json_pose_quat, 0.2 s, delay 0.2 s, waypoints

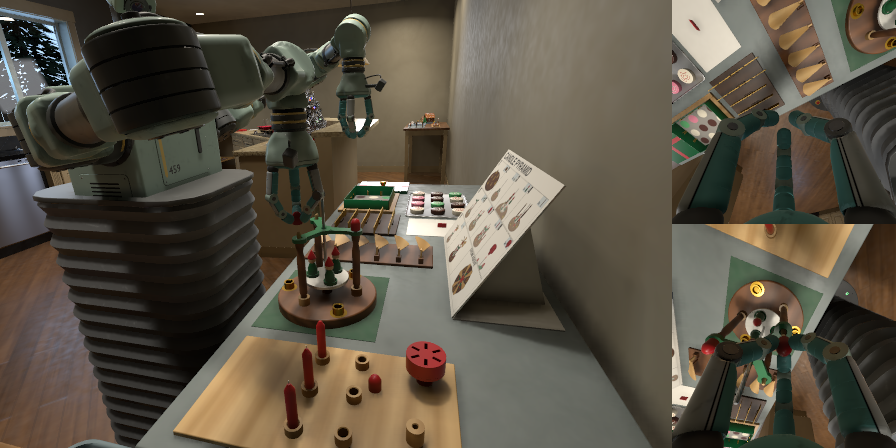R 389 -91 210, 0 -1 -100, -98 18 0, 13, tips 0 -15 146, 13 7 146, -12 7 147. L 423 297 322, 0 0 -100, -1 -100 0, 14, tips 0 15 147, 13 -8 147, -13 -8 147. Base. Camera 614 -659 401, -24 91 -33, 97 24 -4
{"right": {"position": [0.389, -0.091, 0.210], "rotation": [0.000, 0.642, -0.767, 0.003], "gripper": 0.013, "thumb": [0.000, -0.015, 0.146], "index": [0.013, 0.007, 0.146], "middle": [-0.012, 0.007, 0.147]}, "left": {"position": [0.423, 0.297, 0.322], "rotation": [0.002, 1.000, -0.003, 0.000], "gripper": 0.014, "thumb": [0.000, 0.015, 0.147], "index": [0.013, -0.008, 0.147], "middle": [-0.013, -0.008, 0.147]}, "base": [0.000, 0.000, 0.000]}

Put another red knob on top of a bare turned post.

{"right": {"position": [0.389, -0.088, 0.202], "rotation": [0.000, 0.641, -0.767, 0.002], "gripper": 0.001, "thumb": [0.000, -0.003, 0.140], "index": [-0.003, -0.002, 0.137], "middle": [0.004, -0.002, 0.137]}, "left": {"position": [0.423, 0.296, 0.322], "rotation": [0.000, 1.000, 0.001, -0.001], "index": [0.013, -0.008, 0.146], "middle": [-0.013, -0.008, 0.146]}}
